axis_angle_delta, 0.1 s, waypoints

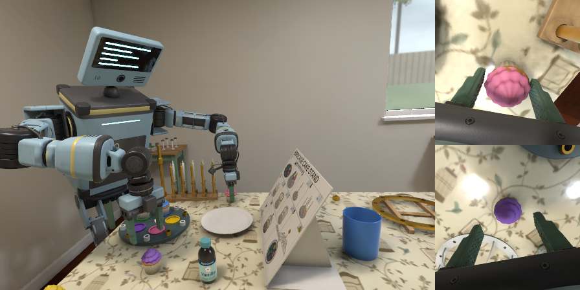R 580 -180 119, -1 0 -100, 0 100 0, 74. L 495 309 30, 0 1 -100, -70 71 1, 64. Base. Camera 1138 -480 470, -66 73 -19, 75 66 -6

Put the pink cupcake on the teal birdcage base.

right position: 0.0 0.0 0.0; rotation: -0.39 -0.92 -0.02 0.6
left position: -0.1 0.0 -0.7; rotation: -0.03 -1.00 0.01 0.3; gripper: 6.1
base: 0.0 0.0 0.0
